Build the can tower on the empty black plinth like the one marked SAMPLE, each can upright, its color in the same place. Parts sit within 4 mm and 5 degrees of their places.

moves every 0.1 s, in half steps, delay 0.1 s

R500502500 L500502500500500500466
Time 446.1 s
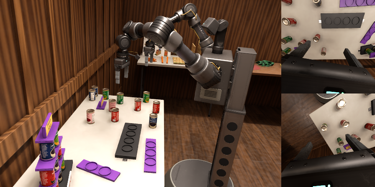C522 R521608666500600500466500406110e584514680 L478608564500600500467500406110e523531521

L510510509500506500500
L522522523500514500500
L536534540500522500500
L548546551500530500500
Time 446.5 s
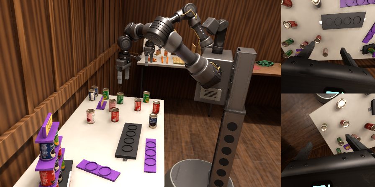C522 R521608666500600500466500406110e584514680 L482612569500600500459500409076e522532521

L556554560500534500500
L559556563500536500500e486510527
L560556565500536500500e486510535
L561554563500538500500e484512541
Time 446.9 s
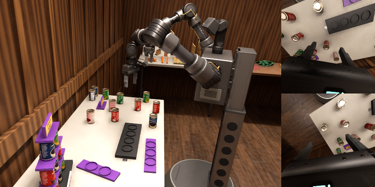C522 R521608666500600500466500406110e584514680 L493622581500600499438499422076e519535527

L560556565502538499500e482516547
L561556563502538499500
L559556563500536500500
L559556563500536500500
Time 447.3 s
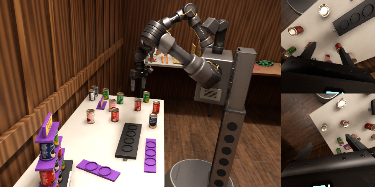C522 R521608666500600500466500406110e584514680 L505633594500600500419500441076e515538538

L560556565500536500500
L559556563501536498500
L559556563501536498500e496524580
L559556563502538501500e500526585
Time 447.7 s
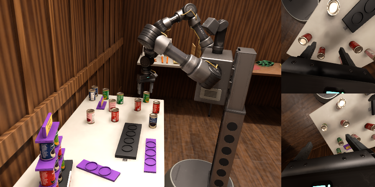C522 R521608666500600500466500406110e584514680 L517645608500600499407500464076e513544554

L559554563502538501500e504528587
L561556563500538500500e508534590
L559554563500536500500e513536587
L557554562500534500500e516536584
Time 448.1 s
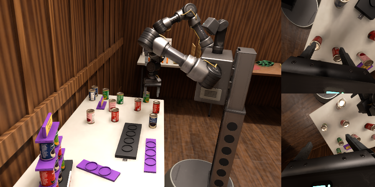C522 R521608666500600500466500406110e584514680 L529656621500600499401500490076e514551573

L549546554502530501500e517532571
L540538541502524501500e516524554
L526524526500516500500
hold
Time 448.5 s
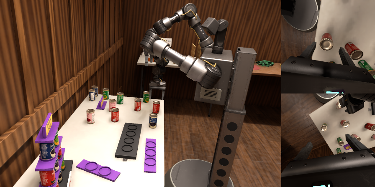C522 R521608666500600500466500406110e584514680 L538663630500600500400500508076e517556585

hold
hold
hold
L500502500
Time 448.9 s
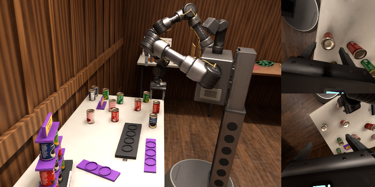C522 R521608666500600500466500406110e584514680 L538663630500600500400500508076e517557585

hold
L500504500
hold
L500504500
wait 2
L500504500
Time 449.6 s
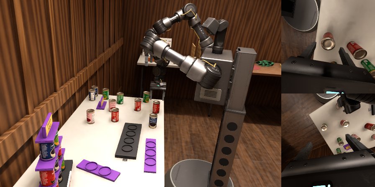C522 R521608666500600500466500406110e584514680 L538664630500600500400500508076e517557586

L501520498
L501540496502500499500
L501556498
L498560499
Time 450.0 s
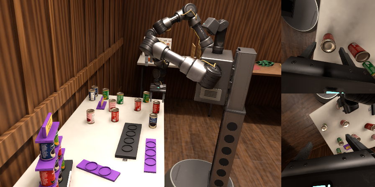C522 R521608666500600500466500406110e584514680 L538670630500600501400500508076e515562586

L500554500500498500500
L502538499500496500460
L502522501499498502460e502510509
L500510500499502502460e504498507
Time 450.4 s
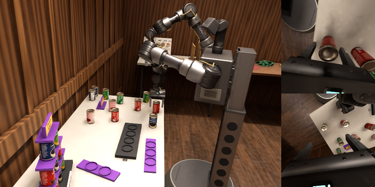C522 R521608666500600500466500406110e584514680 L538678629500600500400500507062e515569588

L500504500500504500460
L500502500500502500460
L501502498500500500490
L501498498500500500490
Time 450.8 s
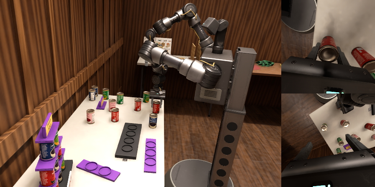C522 R521608666500600500466500406110e584513680 L538679630500600500400500508051e515569589

L499476498500500500490
L491452493
L474436474
L454436449e484442427
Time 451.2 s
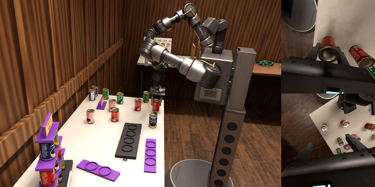C522 R521608666500600500466500406110e584513680 L536671627500600500400500508051e514562584

L436452432e478450410
L426474423e475468405
L422490417e474484403
L424498418
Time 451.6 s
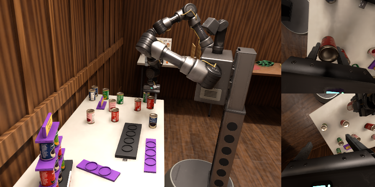C522 R521608666500600500466500406110e584514680 L522664612500600501400500508051e509556565

L424502416e472516396
L427504413e475524391
L435506408e480532388
L441506402
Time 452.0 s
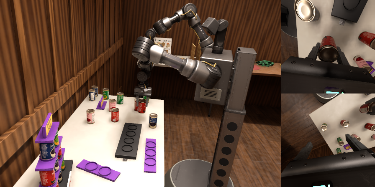C522 R521608666500600500466500406110e584514680 L507664594500600501400500508051e505560543

L448504400e497524387
L455504396e505526387
L464506394e513524389
L471504392e520530387
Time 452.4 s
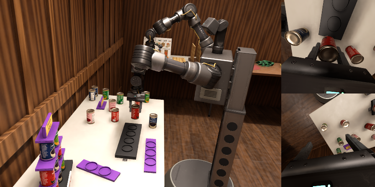C522 R521608666500600500466500406110e584514680 L498665573500600501400500508051e506565520

L478502390e528524389
L483504387e536514398
L487506386
L490504389
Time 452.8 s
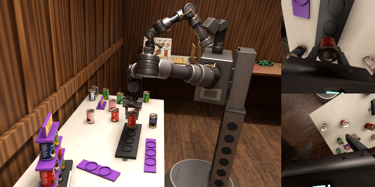C522 R521608666500600500466500406110e584514680 L494666550500600501400500508051e513569498

L492504391
L491506393
L494514413
L495520438
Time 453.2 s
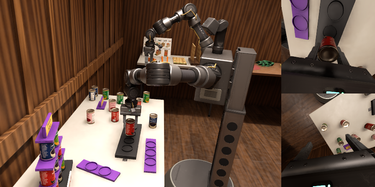C522 R521608666500600500466500406110e584514680 L493667529500600501400500508051e523574482

L498518470
L498512491e505512491
Le501508496
hold
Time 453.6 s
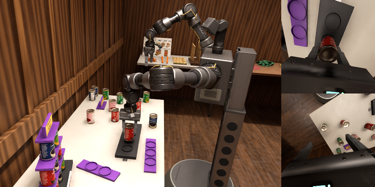C522 R521608666500600500466500406110e584514680 L493670525500600500400500508051e525577479

hold
hold
hold
L501506502
L503514503
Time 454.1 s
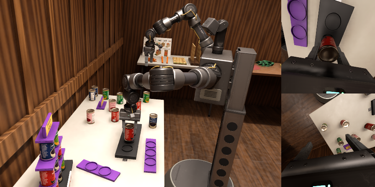C522 R521608666500600500466500406110e584514680 L493670525500600500400500508051e524577479

L501522502
L502522501
L502516501
hold
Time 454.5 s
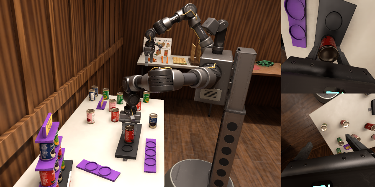C522 R521608666500600500466500406110e584514680 L493674525500600500400500508051e524578480

hold
hold
L500504500500500500518
hold
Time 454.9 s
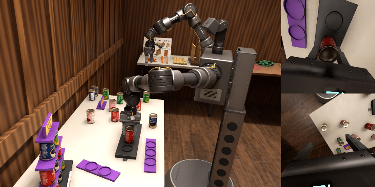C522 R521608666500600500466500406110e584514680 L493674525500600500400500508051e524578480

hold
hold
L500496500
L500474500
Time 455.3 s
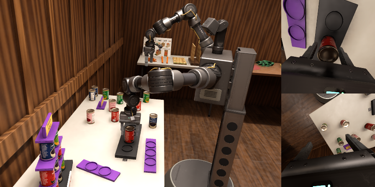C522 R521608666500600500466500406110e584514680 L493674525500600500400500508069e524578480

L501448502500502500500
L507436506500510500500
L512440510500520500500
L517458513500528500500
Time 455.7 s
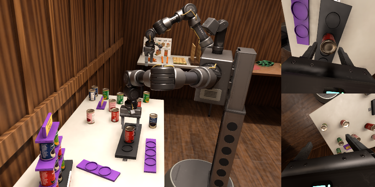C522 R521608666500600500466500406110e584514680 L494662526500600500401500515069e526574479

L522474519498532499500
L524488524498532499500
L526492524500534500500
L528496525501534498500e495486509
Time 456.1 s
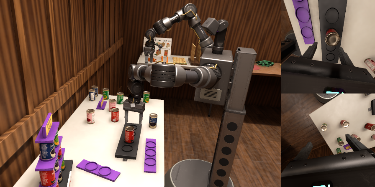C522 R521608666500600500466500406110e584514680 L499658531500600500407500537069e525572480

L530496525501534498500
L528498525500534500500
L526500524500532500500
L516502515500520500500
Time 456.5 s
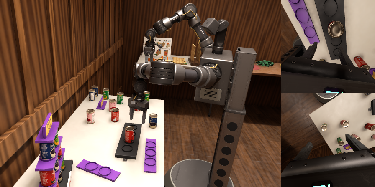C522 R521608666500600500466500406110e584514680 L504657536500600500419500558069e524570482

L509502507
hold
hold
hold
R502498501 L500498500
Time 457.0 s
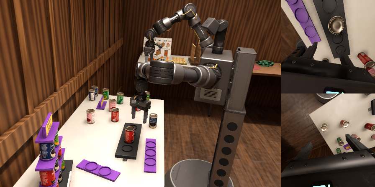C522 R521608666500600500466500406110e584514680 L505657536500600500420500561069e524569482

R502490501e500486500 L500490500e500484500
R500478500e500472500 L500476500e499470502
R500464500e498460499 L499464502e499458502
R500454500e502454499 L500454500e500454500
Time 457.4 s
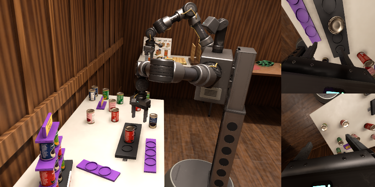C522 R521605666500600500466500406110e584509680 L505653536500600500420500561069e524564482

R500444500e507450498 L500444500e502448499
R502448501e504452499 L500448500e502450499
R502456501e502454501 L502456501e500454500
R500458500e500454500 L500458500e500454500
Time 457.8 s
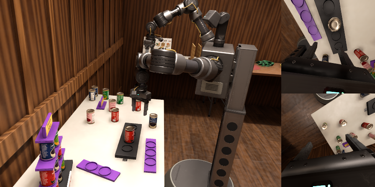C522 R521594666500600500466500406110e585499680 L505643537500600500420500561069e524555482

R498458501e500454500 L500458500e500454500
R500456500e502454499 L500454500e500454500
R502460501e500456500 L502460501e500456500
R502458501e500456500 L500458500e500456500
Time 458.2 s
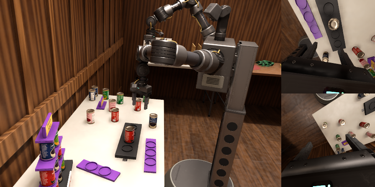C522 R521585666500600500466500406110e585490680 L505633537500600500420500561069e524545482

R500456500e500456500 L500458500e500454500
R500458500e500456500 L500458500e500454500
R500460500e500456500 L500460500e500456500
R500460500e500456500 L500460500e500456500
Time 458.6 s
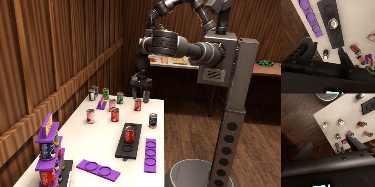C522 R521576666500600500466500406110e585481680 L505624537500600500420500561069e524536482

R500466500e498458499 L500466500e498460501
R500476500e496464501 L500476500e498466501
L500490500
hold
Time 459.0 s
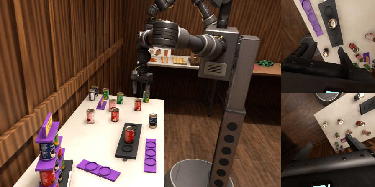C522 R521569666500600500466500406110e584474680 L505618536500600500420500561069e524530483

hold
hold
R502500501
L502500501
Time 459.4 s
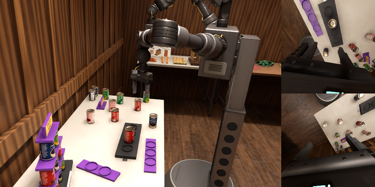C522 R521569666500600500466500406110e584474680 L505618536500600500420500561069e524530482

B498500503
B490500513
B478499528
R506498493 B466499544
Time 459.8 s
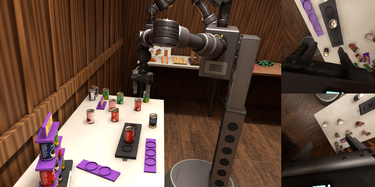C522 R521570664501600500468500405110e585474677 L508618534500600500419501559069e532530477

L511498491 B456498556
R511494491 L511498491 B448497565
R505498497 B443496573
B441496575
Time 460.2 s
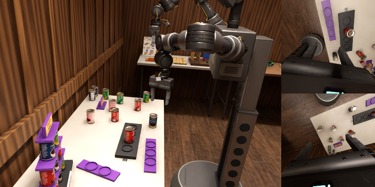C522 R530569638500600500485500401110e591475661 L540618507500600500410500544069e575530455

B442496573
B445496569
B450497562
B458498551
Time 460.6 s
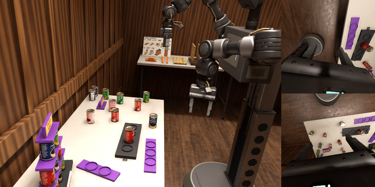C522 R547569610500600500506500400110e601475646 L584618484500600500403500525069e627530441

R497504503 B469499537
L494502505 B483499522
R490508505 L490504505 B495499509
R488508507 L486504504 B506500503
